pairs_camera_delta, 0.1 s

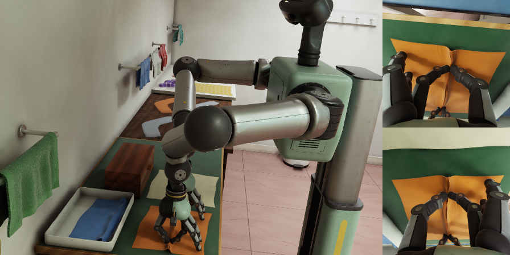R -41 282 1356, -8 94 32, 99 11 -7, 0, tips 0 -6 145, 23 80 144, 0 10 147, -23 80 144. L -57 337 1198, -8 94 33, -99 -11 6, 0, tips 0 17 144, 23 -82 143, 0 1 145, -23 -80 144. Base. Camera 733, 8 -94 -33

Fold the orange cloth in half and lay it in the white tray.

R: position x=+0 y=-1 z=-1 rotation rx=+0.0 ry=+0.0 rz=+0.2 thumb thumb_x=+0 thumb_y=+14 thumb_z=-7 index index_x=+0 index_y=-1 index_z=+1 middle middle_x=+0 middle_y=-22 middle_z=-11 ring ring_x=+0 ring_y=-1 ring_z=+1 | L: position x=+0 y=-2 z=-1 rotation rx=-0.1 ry=+0.0 rz=+0.0 thumb thumb_x=+0 thumb_y=-11 thumb_z=-4 index index_x=+0 index_y=+3 index_z=+1 middle middle_x=+0 middle_y=+15 middle_z=-9 ring ring_x=+0 ring_y=+2 ring_z=+1 | base forward=+0 left=+0 turn_left=+0.0
